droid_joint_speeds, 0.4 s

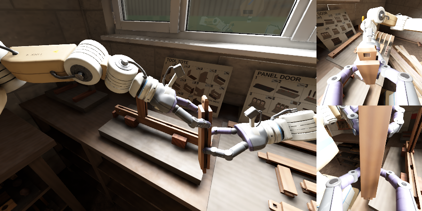R joints 77 29 -65 82 -61 42 145, 394 -18 202, -30 90 -33, 95 26 -15, 31, tips 0 -22 145, 0 26 146. L joints 113 41 -97 116 -25 12 -157, 402 5 286, 17 -87 -47, -95 -27 16, 31, tips 0 22 145, 0 -26 146. Torso joints 449. Base. Head 19 35. Camera 110 29 516, 77 27 -57, 33 -94 0

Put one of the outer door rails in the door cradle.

[0.00, 0.00, 0.00, 0.00, 0.00, 0.00, 0.00, 0.77, 0.000, -0.082, 0.038, 0.000, 0.122, 0.074, 0.00, 0.00, 0.00, 0.00, 0.00, 0.00, 0.00, 0.87, 0.000, 0.000, 0.000, 0.000, 0.000, 0.000, 0.000, 0.000, 0.000, 0.000, 0.00, 0.00]
